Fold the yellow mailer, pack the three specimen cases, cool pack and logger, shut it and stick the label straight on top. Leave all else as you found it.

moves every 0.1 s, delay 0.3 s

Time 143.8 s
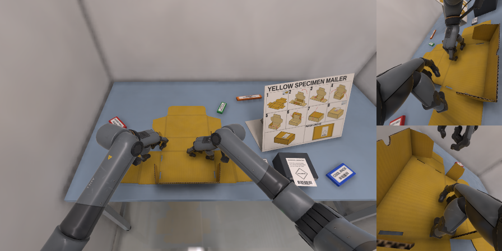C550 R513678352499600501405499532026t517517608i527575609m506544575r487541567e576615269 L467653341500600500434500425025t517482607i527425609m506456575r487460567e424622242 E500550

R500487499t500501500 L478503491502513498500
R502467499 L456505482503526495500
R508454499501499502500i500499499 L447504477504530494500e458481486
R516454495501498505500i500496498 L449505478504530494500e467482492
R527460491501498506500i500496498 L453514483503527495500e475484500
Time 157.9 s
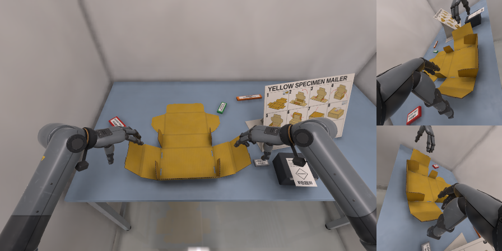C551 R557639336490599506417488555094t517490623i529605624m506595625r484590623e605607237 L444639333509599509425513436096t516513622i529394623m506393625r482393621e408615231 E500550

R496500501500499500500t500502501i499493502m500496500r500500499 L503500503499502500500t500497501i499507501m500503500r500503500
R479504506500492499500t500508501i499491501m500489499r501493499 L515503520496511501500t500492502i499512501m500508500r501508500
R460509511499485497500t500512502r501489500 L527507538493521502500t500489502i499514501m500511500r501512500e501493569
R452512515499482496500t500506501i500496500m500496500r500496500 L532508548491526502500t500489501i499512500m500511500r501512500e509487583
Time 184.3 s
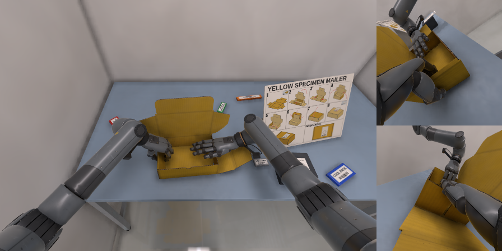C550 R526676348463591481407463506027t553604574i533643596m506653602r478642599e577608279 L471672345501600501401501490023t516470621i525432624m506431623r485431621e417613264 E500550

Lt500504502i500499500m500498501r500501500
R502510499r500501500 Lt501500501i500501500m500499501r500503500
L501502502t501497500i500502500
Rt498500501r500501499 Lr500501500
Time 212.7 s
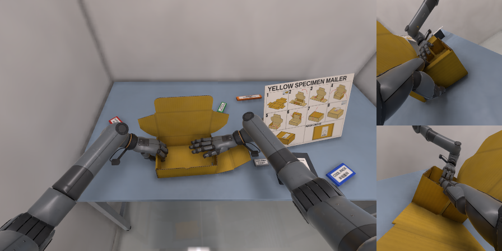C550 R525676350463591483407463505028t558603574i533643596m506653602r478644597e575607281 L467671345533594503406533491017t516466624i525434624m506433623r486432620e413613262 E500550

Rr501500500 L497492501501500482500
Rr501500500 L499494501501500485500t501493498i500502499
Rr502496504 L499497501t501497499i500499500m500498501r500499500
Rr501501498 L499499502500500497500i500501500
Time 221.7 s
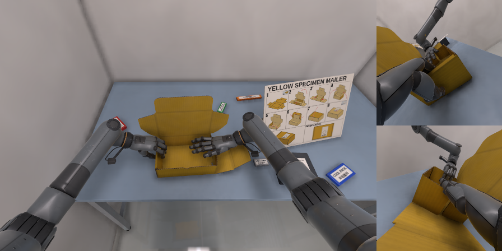C550 R525677350463591483407463505028t557603574i533643596m506653602r478646591e575607282 L468669346535594504407535492014t518464622i525434624m506433622r486432621e414613262 E500550

Rr502499503 Lt500493497
Rt502500500r502499502 Lt500493498m500501500
Rr502499502 Lt500497500i500497501m500498501
R502509499499500499500r502499502 L502502502499501501500t499507502i500496501m500502501r500504500
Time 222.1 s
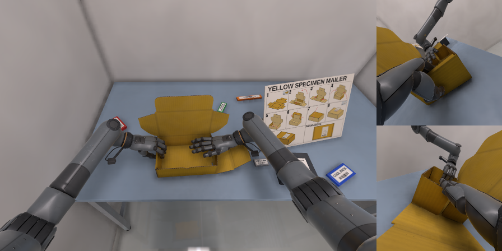C550 R525676350463591482407463505028t557603574i533643596m506653602r478646594e575607282 L467669346535594504407535492012t517463621i525436623m506433623r486433621e414613262 E500550

R502509501501501499500r502498503 L501504502499501502500t500508502i500496501
R502509502500501500500r502498503 L498506501m500504501r500499500
Rr502498503 L495506500500500500500t500501500m500499500r500501500
R501508499r502499502 L493506500500499499500t501489497i500506499m500502499
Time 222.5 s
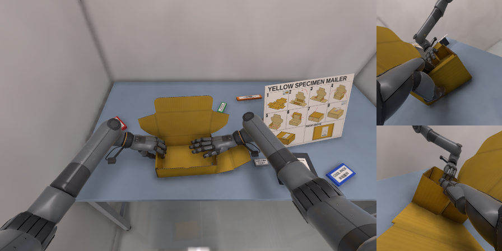C550 R525677351463592486407463505028t558603574i533643596m506653602r478644597e575608281 L468670346533594503406534493019t517469623i525432624m506435624r486435621e414612263 E500550

Rt500500499r502499501 L494506501t502479493i499511497m500505497r500503499
Rr502500500 L496506501t503475491i499514496m500507497r500505499
Rr502500500 L495508501t502484494
Rt501500500r502501500 L496510501m500505498
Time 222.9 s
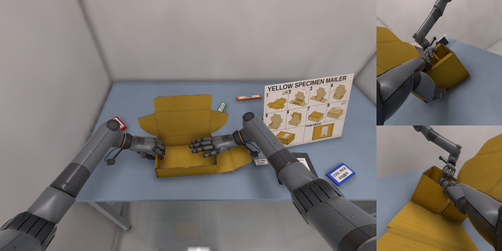C550 R525677351463592486407463504028t558603574i533643596m506653602r478643599e575608281 L466671346534594503406535493009t518460620i525435624m506436624r486434621e414613263 E500550

Rt503499500r502501500 L496512501t502488495i499509498m500505499r500504499
Rr502501499 L496512501t501489495i499508498m500504499r500503499
Rt502499501r502501499 L496512501t501490496i499507499
Rt501499501r502500500 L496512501t501492497m500503499
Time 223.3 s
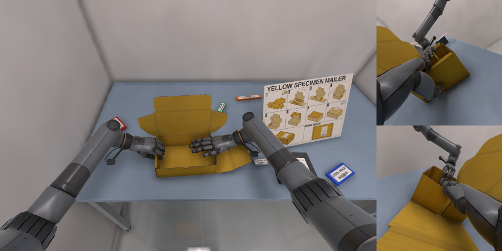C550 R525677352463592486407463505028t557604573i533643596m506653602r478644598e574607282 L466671347533594504406534493005t518458620i525437623m506437623r486436621e414613264 E500550

Rt501499501r502501499 Li500506499
Rr502501498 Lt501493498
Rr502501498 L497513501t501494498r500502499
Rr502501498 L499513501
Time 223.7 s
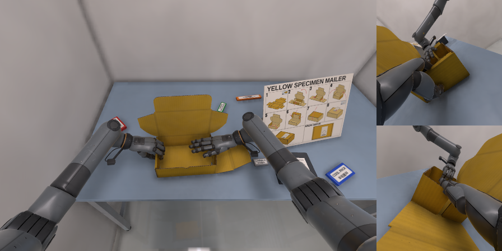C550 R525677352462592485407463505028t557603574i533643596m506653602r478644598e574607282 L466671347533594504406533493005t518458620i525436623m506437624r486436621e414612264 E500550

Rr502500500 L500514501
Rr502499501 L501515501
R501509500t502500500r502499501 L502516501
Rr502499501 Lt501492497
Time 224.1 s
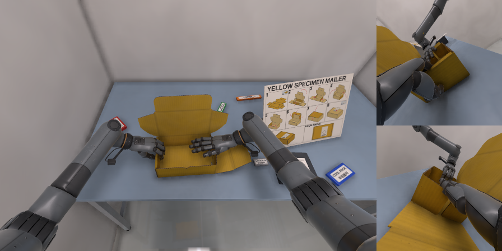C550 R525677352463592485407463505028t557603574i533643596m506653602r478645596e574607283 L466672347533594504406534493006t518459620i525436623m506437624r486436620e414613264 E500550

Rr502500500
Rr502500500 L501514501499501499500
Rr502500500 Lt501490497i499507499
Rr502501500 Li499507498
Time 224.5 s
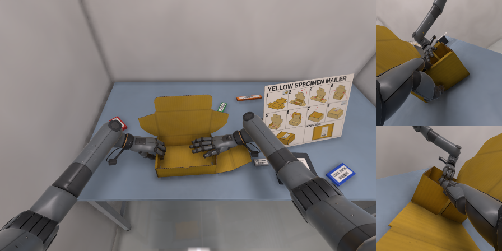C550 R525677352462592485407463505028t559603574i533643596m506653602r478644597e575607283 L467672347533594504406534492006t518459620i525437623m506438623r486436620e415613264 E500550

Rr502501500
Rr502500501 L502515501
Rr502499502 L502517501
Rr502499501 L502517501
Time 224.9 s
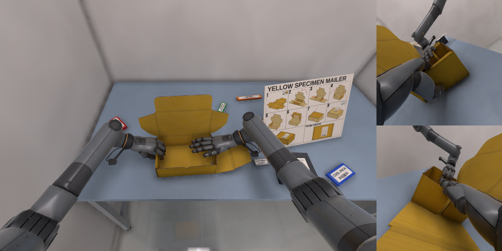C550 R525677352463592485407463505028t558603574i533643596m506653602r478645596e575607283 L467672347533594503406533493005t518460620i525438623m506438623r486436620e415613265 E500550

Rr502499501 L502517501
Rr502499501
Rr502500500
Rr502501499
Rr502501499
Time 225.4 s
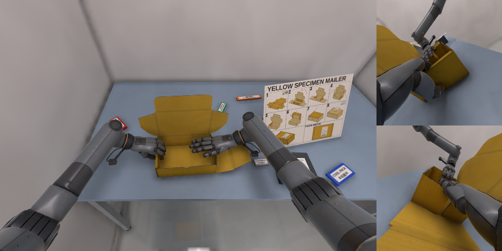C550 R525677352463592485407463505028t558603574i533643596m506653602r478644598e574607283 L467673347533594504406533493006t518460620i525438622m506438623r486437620e415613265 E500550

Rr502501499
Rt502499500r502501499 L502517501
Rr502500500 L503519501
R501509500r502500500
R500509500r502500500 L502519500
R501509500r502500500 L503518500
Rr502500500
Rr502500500
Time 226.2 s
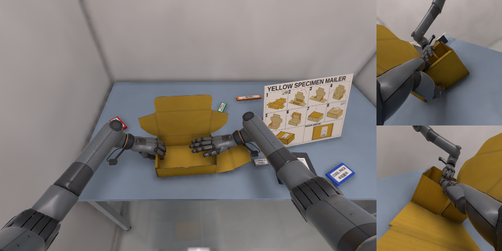C550 R525677352463592485407463505028t557603574i533643596m506653602r478644597e574607283 L467673348533594504406533493006t518460620i525438622m506438623r486437620e416613265 E500550

R501509500r502500500 L502518500499500498500
Rr502500500 Li500505499
Rr502500500 L502515500499500499500t500495499i500502500m500501500
Rr502500501 L503511500t500501500i500499500m500499500r500499500
Rr502500501 L503507500499501501500
Rr502500500 L503501501499501504500t501500500i500499500m500498500r500498500
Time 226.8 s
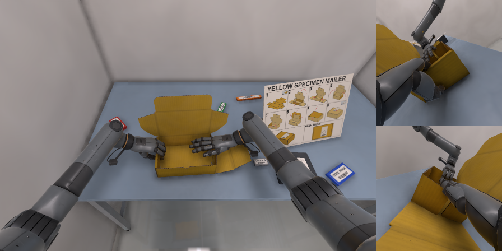C550 R525677352463592485407463505028t557603574i533643596m506653602r478644597e574607283 L467673347532595504406532492006t518461621i525437622m506438623r486437620e415613265 E500550

Rt501500500r502500500 L503496501499500507500
Rr502501499 L504494502499500509500
Rr502501500 L504495502499500511500t500498499i500501500
Rr502500500 L504496502500500512500i500502500
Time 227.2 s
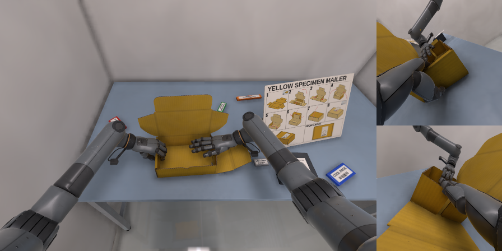C550 R525677351463592486407463505029t559603574i533643596m506653602r478644597e575607281 L467673346526597502404526492012t517464621i525436623m506437623r486435620e415612263 E500550

Rt500499500r502500500 L503498501500500509500i500503500
Rr502501499 L502499501499500504500t500497499
Rt500499500r502500500 Lt501496499
Rt503499500r502500500 L500501502500500500500t501496498
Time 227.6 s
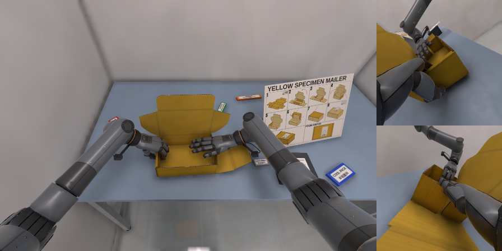C550 R525677352462592486407463505028t558603574i533643596m506653602r478645597e575607281 L468671346509600501401509492011t517465621i525438623m506436623r486435620e413611265 E500550

Rt505499500r502499501 Lt501496498
Rr502500500 Lt500496498
Rt500499500r502499501 L501502501
Rt497500500r502500500 L501502501t500496499
